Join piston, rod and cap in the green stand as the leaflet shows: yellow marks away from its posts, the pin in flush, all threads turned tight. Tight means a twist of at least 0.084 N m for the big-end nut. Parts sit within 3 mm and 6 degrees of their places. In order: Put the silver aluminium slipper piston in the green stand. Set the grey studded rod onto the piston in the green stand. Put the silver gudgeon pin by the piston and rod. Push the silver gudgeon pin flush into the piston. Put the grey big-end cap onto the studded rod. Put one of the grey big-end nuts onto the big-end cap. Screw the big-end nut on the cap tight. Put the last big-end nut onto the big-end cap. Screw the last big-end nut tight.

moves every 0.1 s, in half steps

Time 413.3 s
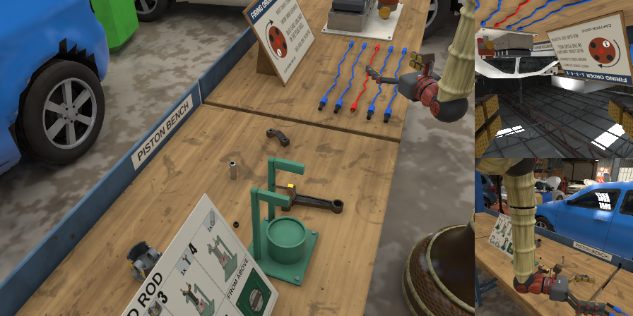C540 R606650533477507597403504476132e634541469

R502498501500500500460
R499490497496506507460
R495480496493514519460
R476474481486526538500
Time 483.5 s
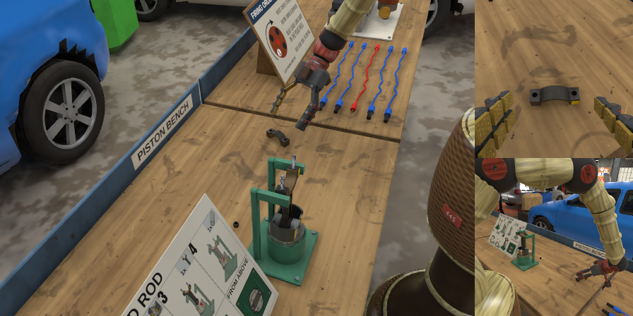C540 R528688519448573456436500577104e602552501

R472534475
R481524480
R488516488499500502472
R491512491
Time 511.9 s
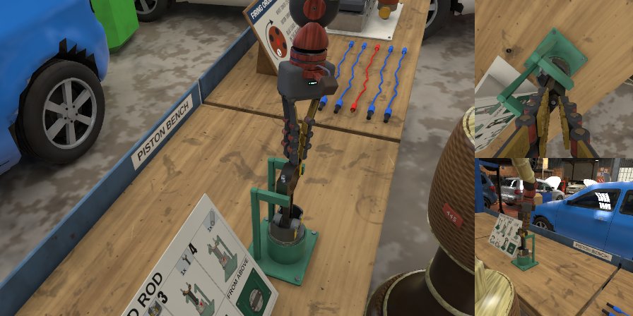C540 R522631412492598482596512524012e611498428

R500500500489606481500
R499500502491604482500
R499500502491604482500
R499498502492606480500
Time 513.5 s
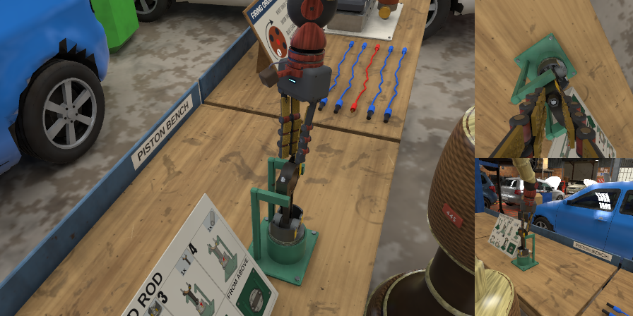C540 R521631412492598482558490419021e610498428

R505494498510390521500
R506496501508390520500
R506496501508390520500
R504496500510390521500
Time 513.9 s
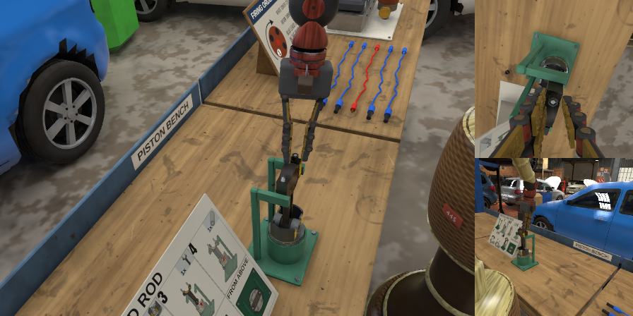C540 R521630412492598482599506488021e611498428

R504496500510392521500
R505498503510392521500
R505496503510390521500
R505496504510390521500
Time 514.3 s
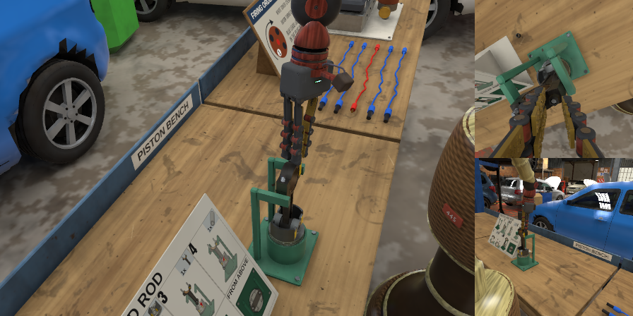C540 R522630412492598482567519572021e612498428

R505498504508390520500
R503498504508390520500
R503496504510392521500
R503498504510392521500
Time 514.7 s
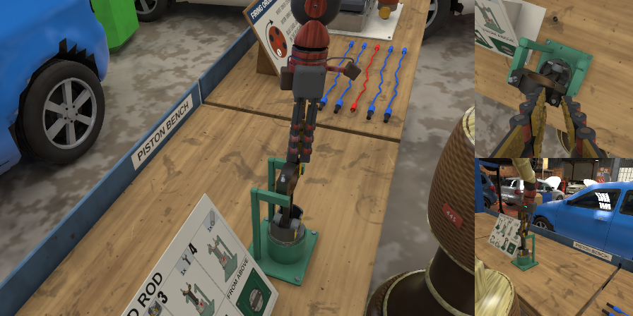C540 R522630413492598482491518598021e612498428

R503498504510390521500
R501498503510390521500
R501498503510390521500
R501498503510390521500
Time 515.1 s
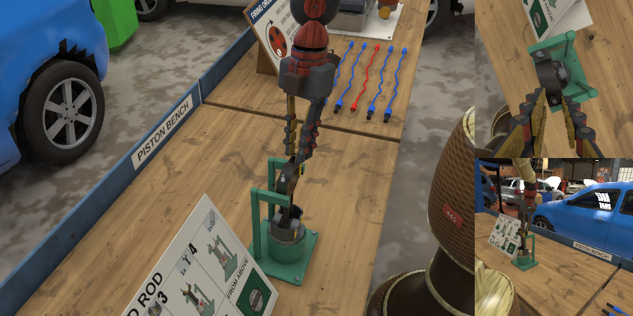C540 R522631413492598482420505559021e612499429

R498498504510392521500
R497496501510392521500
R500498500510390521500
R500498500510390521500
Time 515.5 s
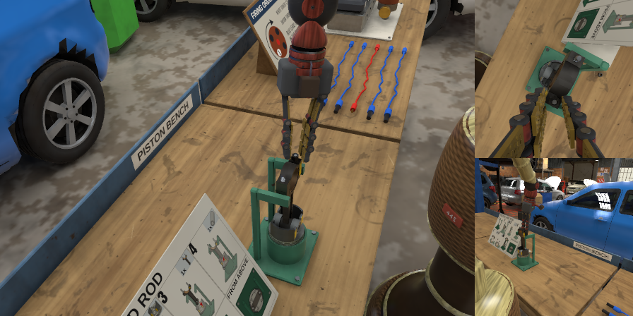C540 R521631414492598482401491492021e612500429

R498496499508394520487
R498496499507408517500
R500498500506426514500
R502498501505456509500
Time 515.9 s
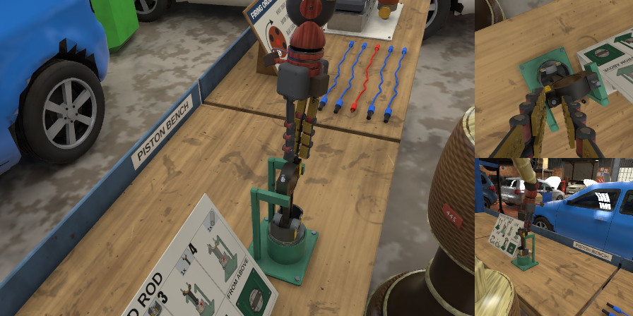C540 R521631413492598482434481427021e612501429

hold
hold
hold
hold
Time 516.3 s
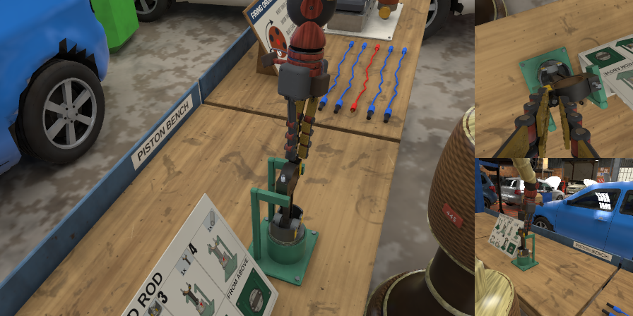C540 R521631413492598482436481426013e612501429

hold
R504496502495546493492
R505498503492590485500
R506498501489606481500
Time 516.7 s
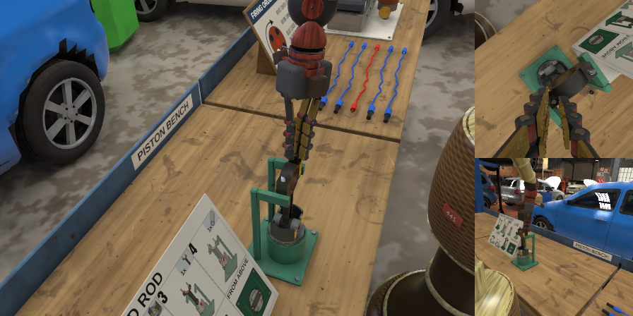C540 R521631414492598482410485460013e612500429

R506498501490608479500
R506498501490608479500
R504498500490608479500
R504496500490608479500
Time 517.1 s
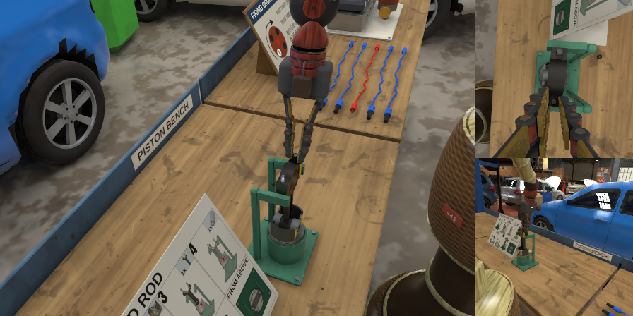C540 R522631414492598482408499539012e612500429

R505496498490608479500
R505496498490608479500
R505498498490608479500
R504496497490608479500
